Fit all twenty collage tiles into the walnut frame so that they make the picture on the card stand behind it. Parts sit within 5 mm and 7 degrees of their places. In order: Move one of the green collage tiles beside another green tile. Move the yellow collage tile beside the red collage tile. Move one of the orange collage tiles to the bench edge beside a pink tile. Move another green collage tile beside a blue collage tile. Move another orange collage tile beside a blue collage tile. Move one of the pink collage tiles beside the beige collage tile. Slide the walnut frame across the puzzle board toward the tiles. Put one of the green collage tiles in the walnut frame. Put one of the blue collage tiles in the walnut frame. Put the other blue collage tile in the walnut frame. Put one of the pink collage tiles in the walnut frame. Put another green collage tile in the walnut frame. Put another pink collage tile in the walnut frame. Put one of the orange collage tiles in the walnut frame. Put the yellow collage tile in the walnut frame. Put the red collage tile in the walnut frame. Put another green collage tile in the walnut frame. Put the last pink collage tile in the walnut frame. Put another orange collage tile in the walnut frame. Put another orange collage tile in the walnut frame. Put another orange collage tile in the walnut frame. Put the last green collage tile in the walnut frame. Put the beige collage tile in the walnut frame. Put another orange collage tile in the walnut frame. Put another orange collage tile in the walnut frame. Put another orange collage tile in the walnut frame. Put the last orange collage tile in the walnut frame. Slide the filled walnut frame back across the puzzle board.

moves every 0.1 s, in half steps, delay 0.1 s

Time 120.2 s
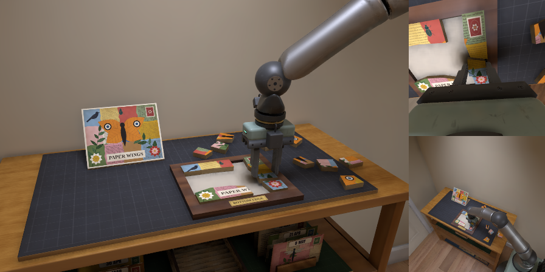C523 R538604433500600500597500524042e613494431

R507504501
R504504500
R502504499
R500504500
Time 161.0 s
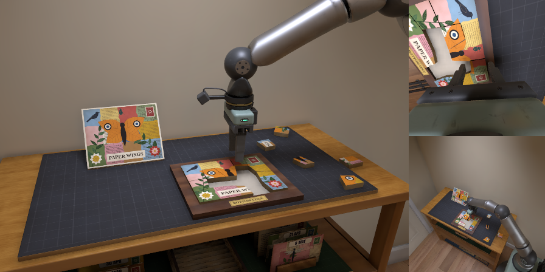C523 R524599453500600501467499594053e605499453

R547500558499410498500
R546500561499410498500
R547500563500408500500
R548500560500408500500
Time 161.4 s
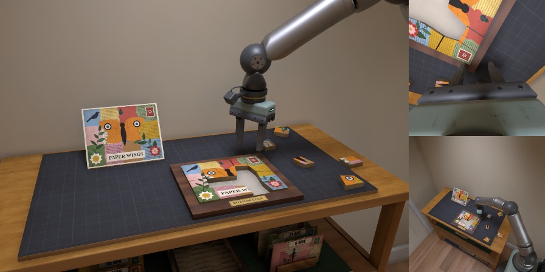C523 R534599466499600500414499551053e613494464

R548500560500410500500
R545502559500412500500
R544504555500416500500
R532508543500434500500
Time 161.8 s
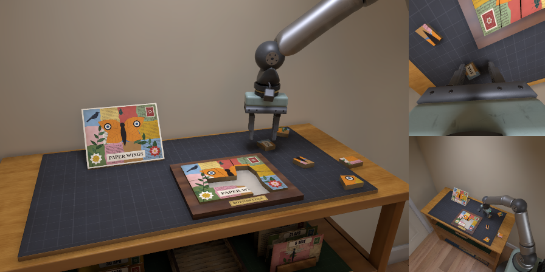C523 R545599479499600500401499487053e621491475

R524510529500456500500
R513510514499476498500
R504506505
hold
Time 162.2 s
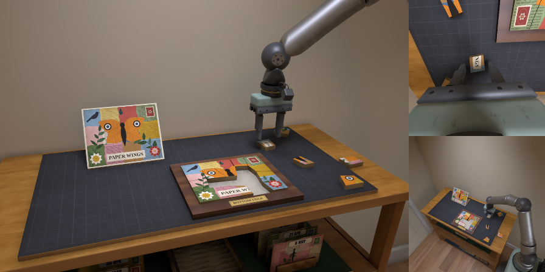C523 R548601483500600500406500465053e622491479

hold
hold
R498504501
R498510501
R500520500
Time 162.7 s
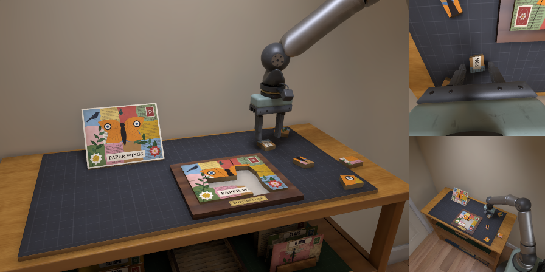C523 R548602483500600500406500466053e622491479

R500526500
R500522500
R500514500
R501506502
